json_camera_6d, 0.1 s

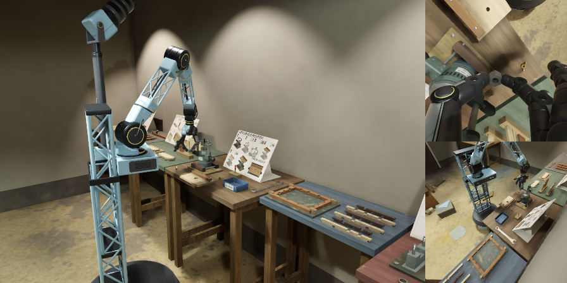R -166 53 2171, -4 97 23, -99 -7 12, 17, tips 0 -22 175, 30 95 176, 0 18 177, -30 95 176. Base. Camera 1564, -1 -97 -23
{"arm": {"position": [-0.166, 0.053, 2.171], "rotation": [-0.133, 0.222, -0.966, -0.990, -0.066, 0.121], "gripper": 0.017, "thumb": [0.000, -0.022, 0.175], "index": [0.030, 0.095, 0.176], "middle": [0.000, 0.018, 0.177], "ring": [-0.030, 0.095, 0.176]}, "base": [0.000, 0.000, 0.000]}

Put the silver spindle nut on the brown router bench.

{"arm": {"position": [-0.195, 0.117, 2.174], "rotation": [-0.126, 0.223, -0.967, -0.991, -0.063, 0.115], "gripper": 0.001, "thumb": [0.000, -0.008, 0.169], "index": [0.030, 0.095, 0.176], "middle": [0.000, -0.005, 0.167], "ring": [-0.030, 0.095, 0.176]}, "base": [0.000, 0.000, 0.000]}
